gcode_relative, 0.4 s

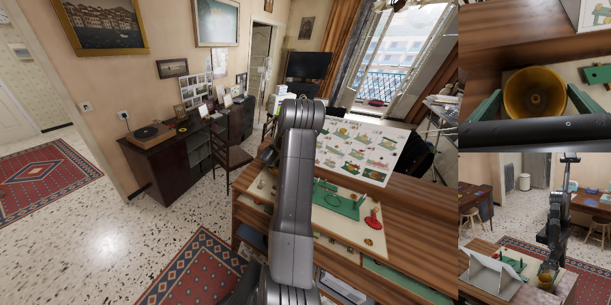R 689 236 74, 72 -5 -69, -6 -100 0, 110. Base. Camera -95 52 687, 68 47 -57, 57 -82 0

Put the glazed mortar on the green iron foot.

G91 G1 X1.7 Y0.0 Z-1.8 A0.0 B0.0 C0.0 S84.0
